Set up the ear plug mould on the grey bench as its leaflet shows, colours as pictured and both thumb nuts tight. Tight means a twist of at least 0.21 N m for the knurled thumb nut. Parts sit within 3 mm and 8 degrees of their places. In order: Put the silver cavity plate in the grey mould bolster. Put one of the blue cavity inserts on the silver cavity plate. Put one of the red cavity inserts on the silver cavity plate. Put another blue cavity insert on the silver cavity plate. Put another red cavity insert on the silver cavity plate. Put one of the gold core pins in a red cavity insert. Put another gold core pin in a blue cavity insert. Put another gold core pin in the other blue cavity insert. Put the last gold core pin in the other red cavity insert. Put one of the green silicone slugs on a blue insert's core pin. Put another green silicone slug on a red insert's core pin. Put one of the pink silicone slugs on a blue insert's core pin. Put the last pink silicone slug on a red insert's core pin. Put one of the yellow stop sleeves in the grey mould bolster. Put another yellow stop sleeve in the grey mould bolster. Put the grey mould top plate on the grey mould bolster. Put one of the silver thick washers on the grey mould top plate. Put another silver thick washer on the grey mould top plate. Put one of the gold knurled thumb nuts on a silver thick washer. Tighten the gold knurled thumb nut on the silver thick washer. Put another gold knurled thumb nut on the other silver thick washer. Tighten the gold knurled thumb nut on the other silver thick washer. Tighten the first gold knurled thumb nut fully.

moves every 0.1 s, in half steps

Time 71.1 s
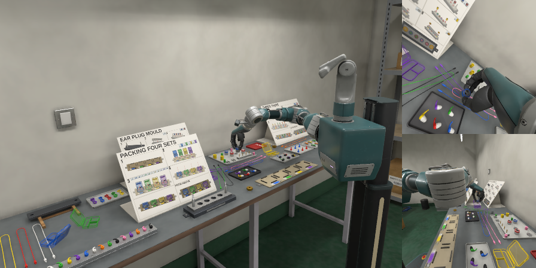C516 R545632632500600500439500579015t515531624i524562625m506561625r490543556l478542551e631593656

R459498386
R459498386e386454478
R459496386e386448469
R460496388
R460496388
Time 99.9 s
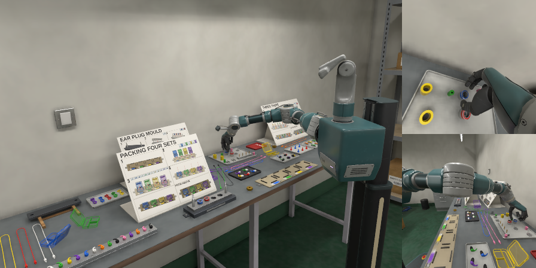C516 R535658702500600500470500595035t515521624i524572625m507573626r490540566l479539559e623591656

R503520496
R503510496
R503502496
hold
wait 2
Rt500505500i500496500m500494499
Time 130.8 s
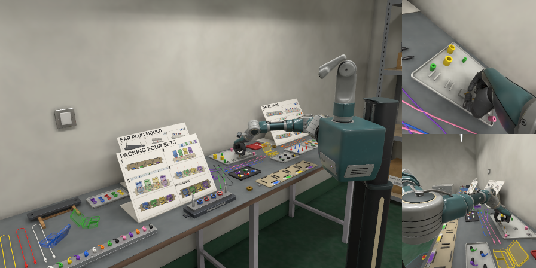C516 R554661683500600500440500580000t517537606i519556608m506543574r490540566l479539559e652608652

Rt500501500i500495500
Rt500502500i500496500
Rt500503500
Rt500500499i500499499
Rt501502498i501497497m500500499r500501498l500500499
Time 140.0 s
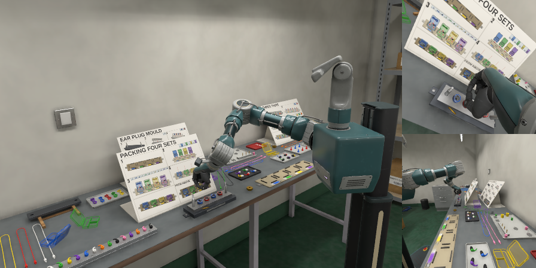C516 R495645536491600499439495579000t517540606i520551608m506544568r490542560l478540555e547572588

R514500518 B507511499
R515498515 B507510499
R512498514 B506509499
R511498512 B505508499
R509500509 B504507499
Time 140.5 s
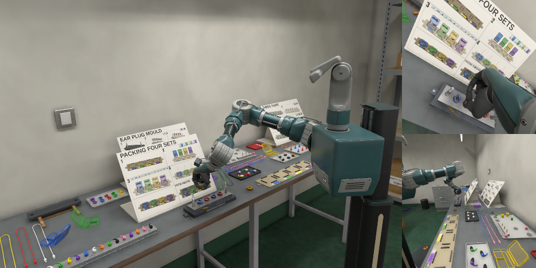C516 R494645536491600499439495579000t517540606i520551608m506544568r490542560l478540555e547572588

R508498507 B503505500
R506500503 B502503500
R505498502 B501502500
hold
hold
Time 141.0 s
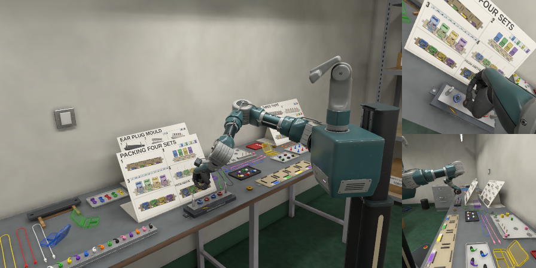C516 R495645535491600499440495580000t517540606i520551608m506544568r490542560l478540555e547572588

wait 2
Rt503502500i499500501m500500501
Rt519510501i497520511m499499514r500498503l501499501
Rt537525496i498551512m498516544r499502532l502496511
Rt541538485i503578495m496565554r495538558l496511539
Rt527546474i507566482m499608519r492593541l486552546
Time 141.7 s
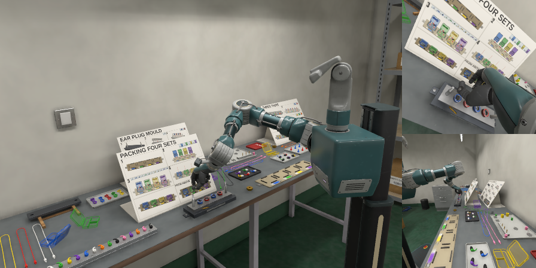C516 R495645535491600499440495580005t553561604i517602621m504560614r489543595l480537570e547572588

Rt506542469i509540478m500592489r494599505l478579521
Rt493527479i506515487r497565480l484567495
Rt494512488i502500501m501506494r501514491l493532486
Rt496497502i495478518m500481513r501494505l498508494
Rt495481512i491446528m499434520r502459518l501484509
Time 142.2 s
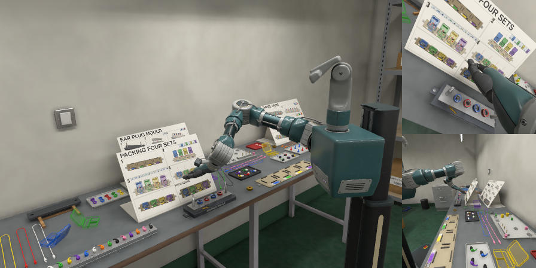C516 R495645535491600499440495580023t559601574i525635606m504645610r483636606l458617591e547572588

Rt484466515i492423521m501404488r505418500l511445510
Rt472456505i496435507m502419460r506414464l518425481
Rt470460496i500461498m506460455r504445450l515443462
Rt480476493i500486498r502483465l510478461
Ri500495499m500498493
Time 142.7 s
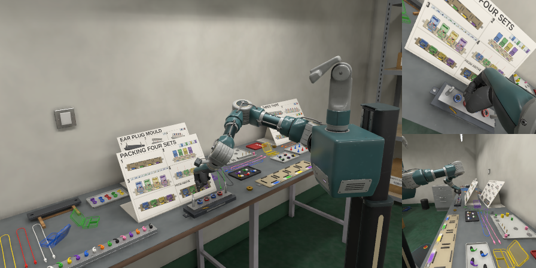C516 R495645535491600499440495580000t526549583i516554626m506544579r490540573l476539566e547572588

Rt497497499i500498500m500500495r500500494
R510502493503500501500t498498499i501496499r500500495l501500498
R525510483511500503500i501496499
R540518472519500506500t498498499l500500499
R548522466522502507500t499499500
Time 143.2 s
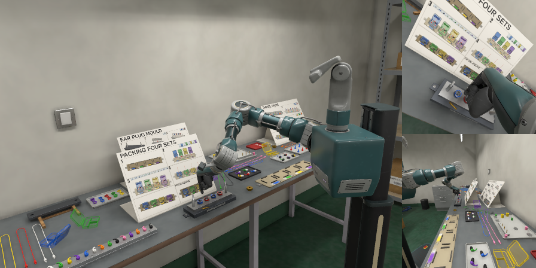C516 R499646533489599506440489579000t522545580i517548625m506544575r490540566l478539560e544572584

R550526465522502507500
R549532468523502509500
R539538475520500508500e469518437
R524542485517500507500e476524449
R511540494513500507500e483526468
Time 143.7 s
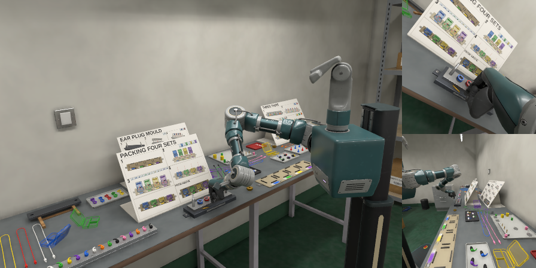C516 R508655527482596523442471576000t521544580i518548625m506544575r490540566l477539560e536577569

R506532499
R504520498504500503500
hold
R501502497
hold
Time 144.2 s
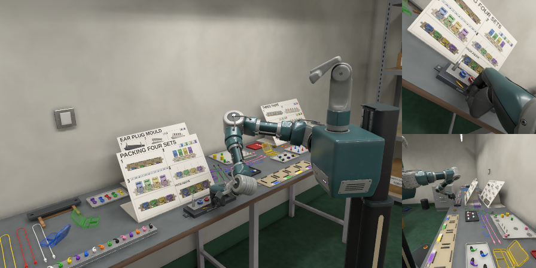C516 R509660527480594526442467575000t521544580i518548625m506544575r490540566l477539560e535581566

hold
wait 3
R501502506
R498506513
R494506510
R491502505
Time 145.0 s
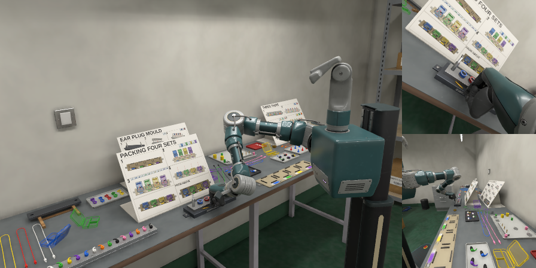C516 R508661529480595526442467575000t521544580i518548625m506544575r490540566l477539560e535581568

R489500501
R491498500
R490498498
R490498498
R490500498
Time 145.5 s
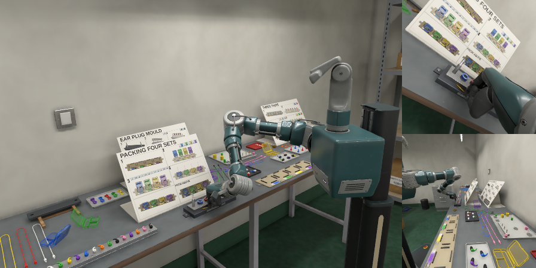C516 R505661529480595526442467575000t521544580i518548625m506544575r490540566l477539560e536581568

R490500498
R492498497
R491498496
R492498493
R491500491
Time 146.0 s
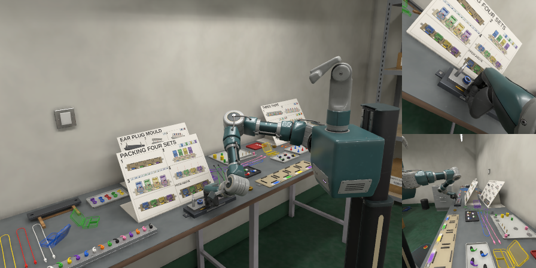C516 R502661529480594526442467575000t521544580i518548625m506544575r490540566l477539560e535581567

R493500490
R493500490
R496498493
hold
hold
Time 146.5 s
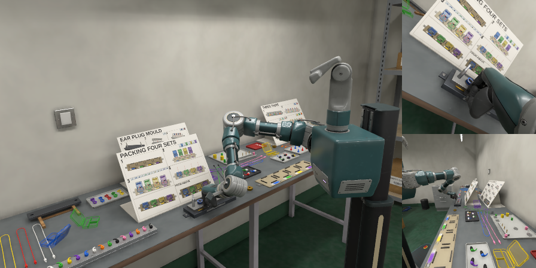C516 R500661527480594526442467575000t521544580i518548625m506544575r490540566l477539560e535581566

hold
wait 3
R497500495e498494492
R490500489
R486498487
R488498486
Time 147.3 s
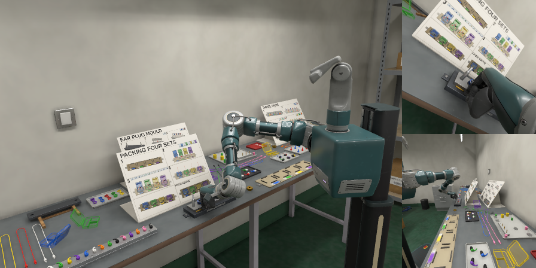C516 R498661526480594526442467575000t521544580i518548625m506544575r490540566l477539560e534581564

R489498488
R489498488
R487498489
R489500488
R493500490
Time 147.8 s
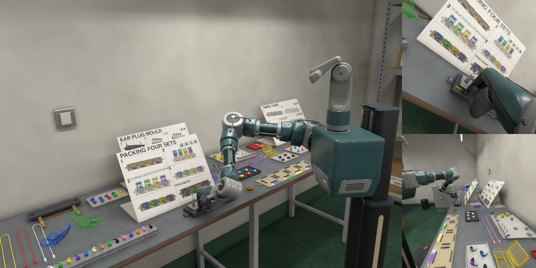C516 R495661523480594526442467575000t521544580i518548625m506544575r490540566l477539560e534581561

R495500491
R497498495
R500496496
R505494497
R510490497
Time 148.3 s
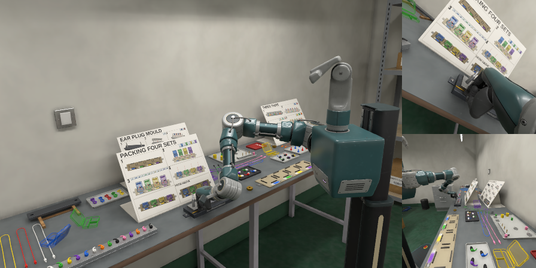C516 R495660522480594526442467575000t521544580i518548625m506544575r490540566l477539560e533581561

R512484496
R511478494
R508482494
hold
hold
R502500499
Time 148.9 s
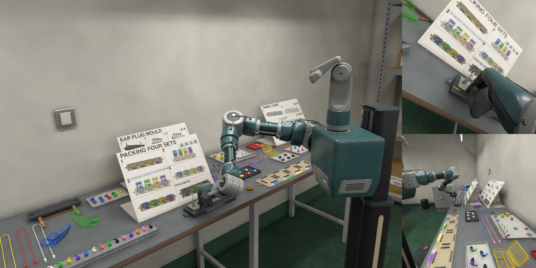C516 R496657521480594526442467575000t521544580i518548625m506544575r490540566l477539560e534579561

hold
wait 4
R499508503
R497518506
R494520505
R492516502
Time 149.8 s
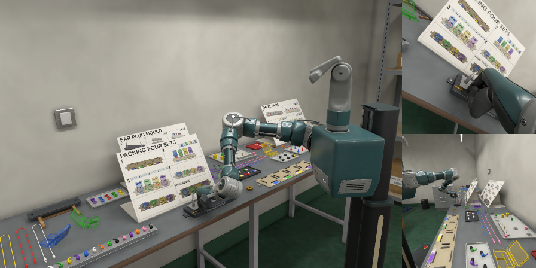C516 R495660523480594526442467575000t521544580i518548625m506544575r490540566l477539560e534581561

R494508497
R495502494
R496498493
R497498495e499494494
R498498496
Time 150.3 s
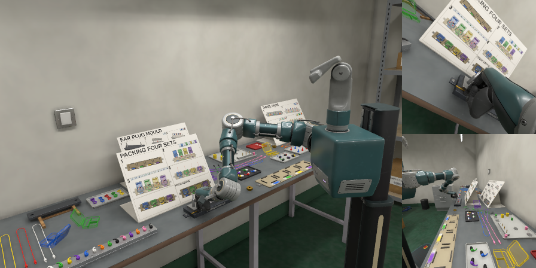C516 R493661522480594526442467575000t521544580i518548625m506544575r490540566l477539560e533582560

hold
R502500499
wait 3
R508494498
R512488498499500498500
R511470494497498499500
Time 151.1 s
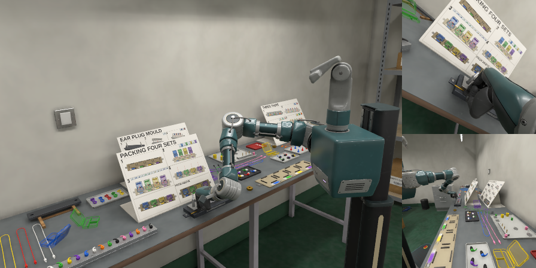C516 R494660522481595526442468575000t521544580i518548625m506544575r490540566l477539560e533581560

R506452490494494497500
R496442488487484489500
R486442490481472481500
R479442491476464476500e533460568
R481444490476464476500e534464561
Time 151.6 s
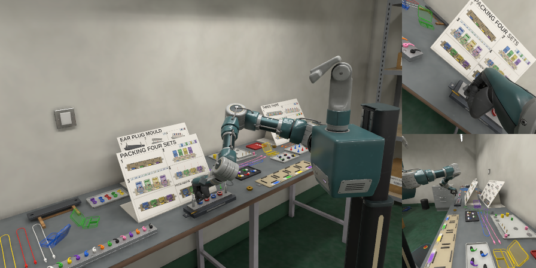C516 R492647519489599511427484567000t521544580i518548625m506544575r490540566l477539560e538572571

R484452490480470479500
R488464490486476482500
R493480495493486490500
R498492496
hold
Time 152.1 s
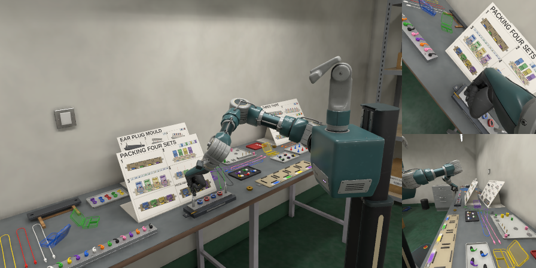C516 R490640517500600499416501554000t521544580i518548625m506544575r490540566l477539560e543569579

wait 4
R504500498
hold
R504500498
hold
hold
Rt500500502i499503501
Rt499498518i498517504
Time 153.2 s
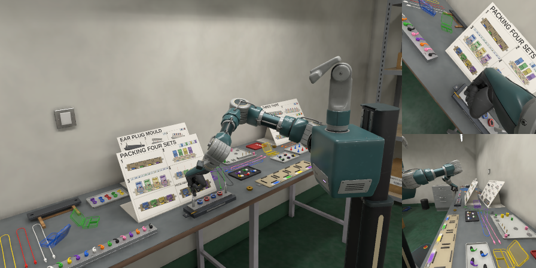C516 R490640517500600499416500554000t521544582i517550625m506544575r490540566l477539560e543569579

Rt496481538i497533504
Rt495458541i498544501l501500500
Rt496448524i500539496
Rt498461506i501523496l501500500
Rt499482498i500514496
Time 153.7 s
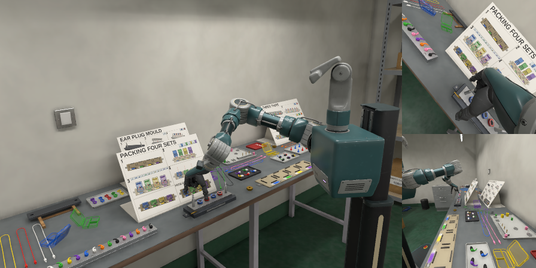C516 R490640517500600499416500554064t516492624i515598626m506544575r490540566l478539560e543569579

Rt499493498
hold
hold
R502500499500484500500t500509501i500497500
R500502500500464500500t500515501i500491500
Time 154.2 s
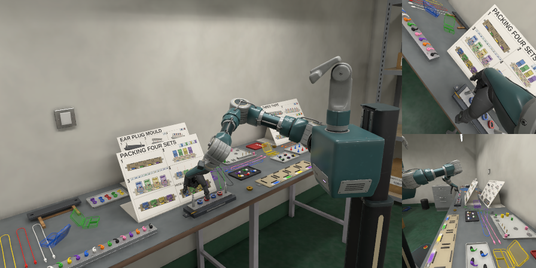C516 R490640517500600500412501548062t515493624i515598626m506544575r490540566l478539560e543569579

R498502501500444500500t500515499i500490500e525502543
R497504499500432500500t500513492
R496502497500424500500t501514483i500492490
R497504499500422500500i501489483
R497502499500422500500t500510490i501490484e530516545
